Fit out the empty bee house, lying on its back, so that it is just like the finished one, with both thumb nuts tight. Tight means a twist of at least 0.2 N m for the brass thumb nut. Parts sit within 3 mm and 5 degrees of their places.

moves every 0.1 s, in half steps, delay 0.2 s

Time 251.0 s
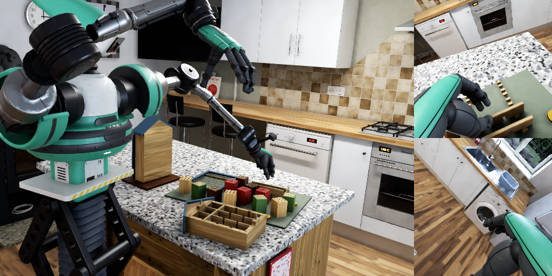C513 R513519473499600500589500455096t515488623i521606624m504606625r487607622l472604602e438500424 L571624631526595485450500413013t515467625i523439625m506439625r490460566l478461560e479528632

L502538501
L502544501
L500536500501502498500
L500528500
L498522499
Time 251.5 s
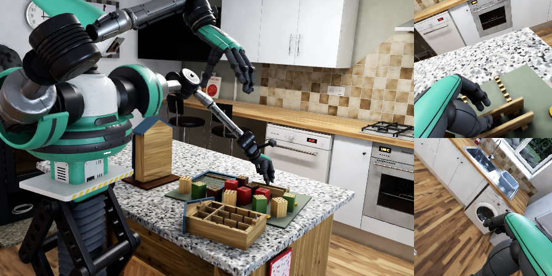C513 R513519473499600500589500455096t515488623i521606624m504606625r487607622l472604602e438500424 L572632631526595485450500414013t515467625i523439625m506439625r490460566l478461560e481535632

L498512499
hold
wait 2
Lt500494500i500504500m501505500
hold
Lt500494500i500504500m500505500
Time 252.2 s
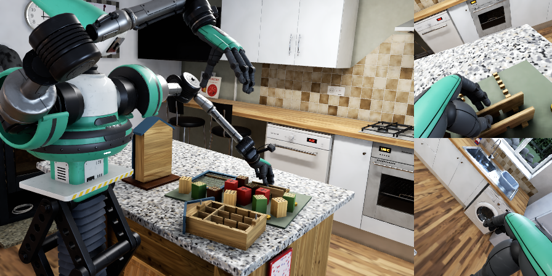C513 R513519473499600500589500455096t515488623i521606624m504606625r487607622l472604602e438500424 L571635631526595485449500414011t515466625i524440625m506440625r490460566l478461560e481537631

Lt500494500i500504500m500505500
Lt500499499i500504500m500501499
L500500500t500496499i500501500m500502499
Lt501489497i499502499m499504498r500500499l501500499
Lt502482494i499505498m499507497r500500497l501500497
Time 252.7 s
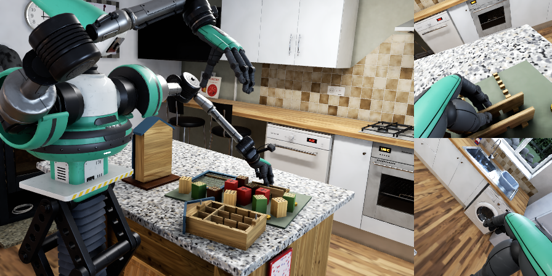C513 R513519473499600500589500455096t515488623i521606624m504606625r487607622l472604602e438500424 L571635631526595485449500414004t515463625i524444626m507444626r490460566l478461560e481537631

Lt502480492i498508496m499510495
Lr500500497l501500497
L500484500500502500500t502482493i498509496r500500497l501500497
L501456498500506500500r500500497
L510432485500516500500i499509497r500500497l500500498
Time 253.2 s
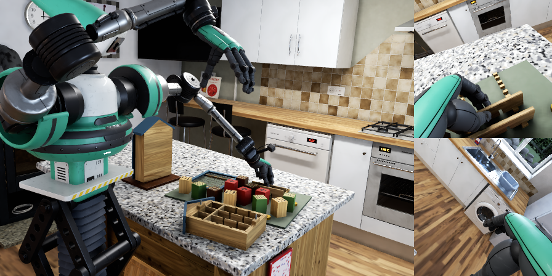C513 R513519473499600500589500455096t515488623i521606624m504606625r487607622l472604602e438500424 L571634631526595485449500414001t515460625i523444625m506444626r490460562l480461555e481536632

L520420463500526500500
L531424442500532500500r500499497l500499498
L539438421500536500500
L541458407499536502500
L540472399499536502500r499499499l500499499
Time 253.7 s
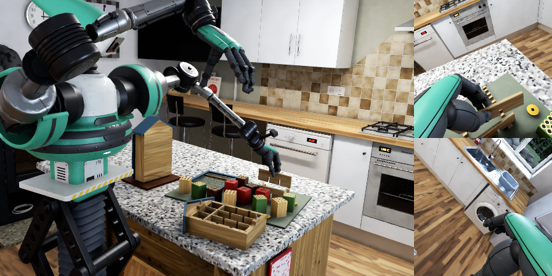C513 R513519473499600500589500455096t515488623i521606624m504606625r487607622l472604602e438500424 L577616620522595479430501428001t515460625i524444625m506444626r491459558l479460552e479527632

L536482395500536500500
L530488392500536500500
L519494389498536499500r500499499l500499499
L506496387498538499500
L490498388500538500500
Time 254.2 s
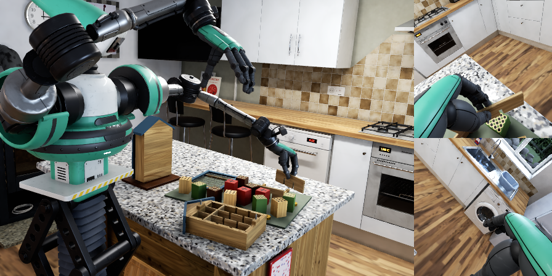C513 R513519473499600500589500455096t515488623i521606624m504606625r487607622l472604602e438500424 L586612591513595473411500454001t515460625i524444625m506444626r490458557l479459551e484541630

L472500393500536500500
L452498403498536499500
L432498416498536499500
L416500430498536499500
L406500443500536500500
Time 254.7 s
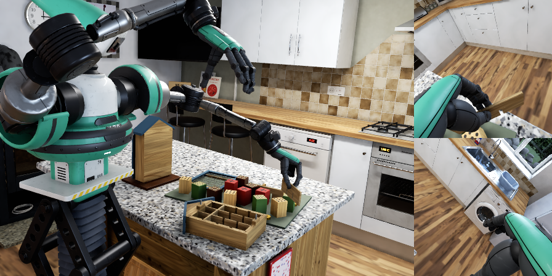C513 R513519473499600500589500455096t515488623i521606624m504606625r487607622l472604602e438500424 L576611564504595470401500487001t515460625i524444625m506444626r490458556l478458551e485545628

L397500456500536500500
L391500467499536502500
L390500475499536502500
L390502484499536502500
L391508491499536502500
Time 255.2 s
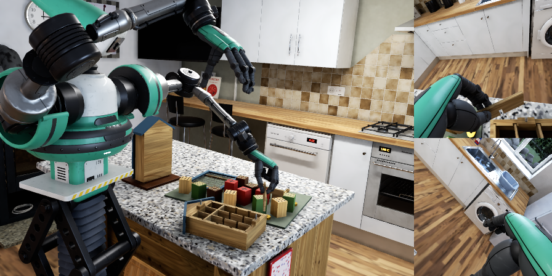C513 R513519473499600500589500455096t515488623i521606624m504606625r487607622l472604602e438500424 L549611553495596471402500520001t515460625i524444625m506444626r490458556l478458551e480528631

L395516496499534502500
L415528496499530502500
L445542500499524502500
L470538501499516502500
L490520502
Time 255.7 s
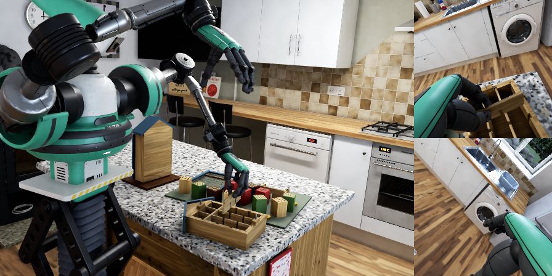C513 R513519473499600500589500455096t515488623i521606624m504606625r487607622l472604602e438500424 L525617551486595473411500546001t515460625i524444625m506444626r490458556l478458551e476519632

hold
hold
hold
L497504501500500496500
L496512500499500493500
